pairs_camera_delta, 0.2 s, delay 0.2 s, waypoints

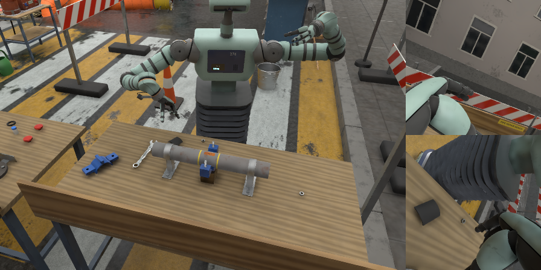R -149 -76 1370, 20 98 9, 67 -21 71, 61, tips 13 -11 103, 13 89 104, 5 37 63. L 340 -378 1153, -96 27 11, -6 -53 84, 81, tips 13 10 103, 18 -89 104, 3 -89 105. Base. Camera 1760, 0 -79 -61

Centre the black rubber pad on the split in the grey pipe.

R: position x=+5 y=-6 z=+30 rotation rx=+11.1 ry=+3.3 rz=-2.5 grip=+1 thumb thumb_x=+0 thumb_y=+0 thumb_z=+0 index index_x=+0 index_y=+0 index_z=+0 middle middle_x=+0 middle_y=+0 middle_z=+0 | L: position x=+1 y=+0 z=+0 rotation rx=-0.1 ry=-0.1 rz=-0.1 | base forward=+0 left=+0 turn_left=+0.0
